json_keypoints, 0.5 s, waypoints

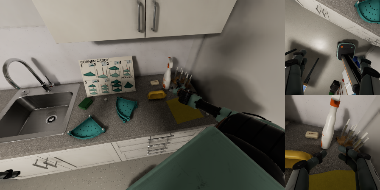R 518 -586 138, 74 -47 -48, -37 -88 29, 29, tips 0 -23 146, 12 22 147, -12 22 147. L 380 351 305, 0 0 -100, 0 -100 0, 126, tips 0 75 145, 12 -74 147, -12 -74 147. Base. Head -32 48. Camera 120 -42 739, 57 -35 -74, -53 -85 0
{"right": {"points": [429.5, -529.5, 196.4, 527.1, -564.6, 131.4, 509.0, -607.4, 145.5], "thumb": [0.0, -23.2, 145.6], "index": [11.5, 22.4, 146.9], "middle": [-11.5, 22.4, 146.9]}, "left": {"points": [380.2, 350.7, 425.5, 380.0, 277.6, 305.5, 380.0, 423.7, 305.4], "thumb": [0.0, 75.2, 145.4], "index": [11.5, -74.1, 146.5], "middle": [-11.5, -74.1, 146.5]}, "base": [0.0, 0.0, 0.000], "head": [-0.558, 0.837]}

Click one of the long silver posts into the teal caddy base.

{"right": {"points": [460.4, -636.3, 189.9, 542.5, -699.0, 124.1, 504.7, -729.8, 124.4], "thumb": [0.0, -23.4, 145.6], "index": [11.5, 22.5, 147.1], "middle": [-11.5, 22.5, 147.1]}, "left": {"points": [380.2, 350.6, 425.5, 380.0, 277.5, 305.5, 380.1, 423.6, 305.4]}, "base": [-0.2, 0.2, 0.000], "head": [-0.556, 0.837]}
